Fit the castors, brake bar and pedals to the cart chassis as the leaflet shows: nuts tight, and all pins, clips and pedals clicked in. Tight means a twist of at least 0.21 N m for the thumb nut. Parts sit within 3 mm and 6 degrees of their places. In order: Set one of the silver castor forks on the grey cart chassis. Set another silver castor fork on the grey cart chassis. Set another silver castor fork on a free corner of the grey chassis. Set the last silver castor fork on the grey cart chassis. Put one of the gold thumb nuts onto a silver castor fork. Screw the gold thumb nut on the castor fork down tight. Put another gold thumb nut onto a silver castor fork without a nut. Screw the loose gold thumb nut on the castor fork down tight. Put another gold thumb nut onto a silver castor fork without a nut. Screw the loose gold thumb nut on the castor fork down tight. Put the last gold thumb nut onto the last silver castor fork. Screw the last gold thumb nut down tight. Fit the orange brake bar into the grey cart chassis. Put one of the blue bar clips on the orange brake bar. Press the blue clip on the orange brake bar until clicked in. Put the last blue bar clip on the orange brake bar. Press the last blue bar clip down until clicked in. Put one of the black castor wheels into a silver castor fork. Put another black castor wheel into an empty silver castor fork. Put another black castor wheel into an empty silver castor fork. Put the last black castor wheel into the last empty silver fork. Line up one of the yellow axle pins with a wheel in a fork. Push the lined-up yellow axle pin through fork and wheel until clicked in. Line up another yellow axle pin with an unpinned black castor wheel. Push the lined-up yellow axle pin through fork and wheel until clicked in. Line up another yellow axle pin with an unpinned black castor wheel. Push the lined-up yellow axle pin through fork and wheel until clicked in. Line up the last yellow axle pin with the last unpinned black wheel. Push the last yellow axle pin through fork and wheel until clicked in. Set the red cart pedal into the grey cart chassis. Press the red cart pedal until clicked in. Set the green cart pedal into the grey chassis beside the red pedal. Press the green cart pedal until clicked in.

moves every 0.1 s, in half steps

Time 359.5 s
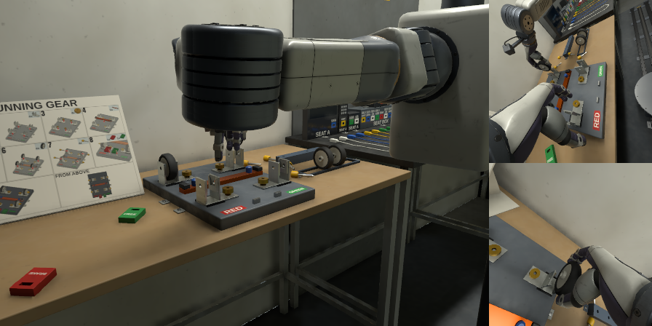C515 R496551534500600500439500579068t515503625i524587625m506585625r490543556l478542551e589506548 L494544446500600500474500404084t515503624i524404625m507403625r490460566l478461560e501503344

hold
hold
hold
hold
R502500501500504500500
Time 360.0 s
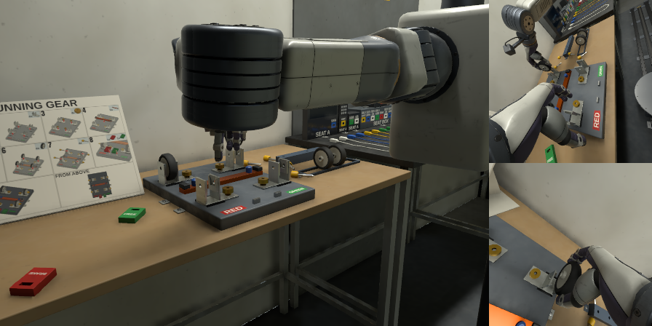C515 R496552534500600500439500579068t515503625i524587625m506585625r490543556l478542551e588506548 L494544446500600500474500404084t515503624i524404625m507403625r490460566l478461560e501503344

R502502501e496492498
R500508500500504500500
R500510500
R500512500
